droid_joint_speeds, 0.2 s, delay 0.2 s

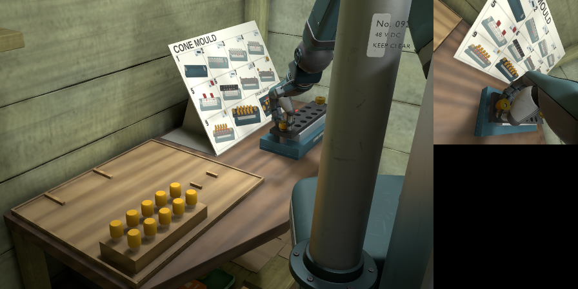R joints -19 34 112 -5 -15, 593 188 83, 9 -13 -99, 86 51 1, 20, tips 11 28 124, 21 62 125, 4 64 125. Torso joints 624. Base. Camera -421 262 515, 89 8 -44, 10 -100 1

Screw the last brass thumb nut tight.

[0.04, 0.00, 0.02, -0.01, 0.62, 0.95, 0.000, 0.000, 0.000, 0.000, 0.000, 0.000, 0.000, 0.000, 0.000, 0.000, 0.000, 0.000, 0.00]
